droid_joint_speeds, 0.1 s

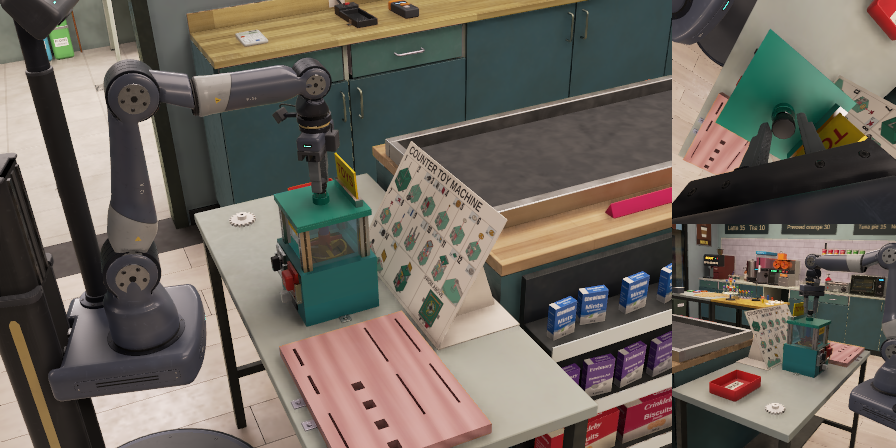R joints -10 16 75 0 89 -148, 463 73 1070, 0 0 -100, 38 93 0, 37. Torso joints 416. Base. Camera 376 -1390 1805, 7 87 -50, 99 -12 -7

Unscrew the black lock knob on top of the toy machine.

[-0.02, -0.01, 0.03, 0.00, -0.02, 1.97, 0.66, 0.000, 0.000, 0.000, 0.00]
